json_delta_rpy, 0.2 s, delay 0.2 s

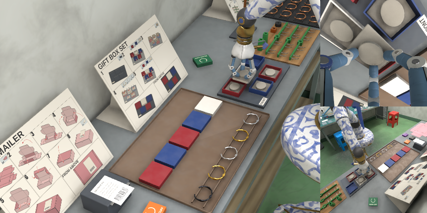R 491 -229 81, 2 3 -100, -23 97 2, 37, tips 0 -38 146, 24 14 146, -11 7 146. Base. Camera -44 1222 1172, 42 -65 -63, -86 -50 -6

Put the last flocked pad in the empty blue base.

{"arm": {"position": {"x": 7.5, "y": -52.2, "z": -0.4}, "rotation": {"roll": 0.5, "pitch": -0.2, "yaw": 0.0}, "grip": 0.16}}
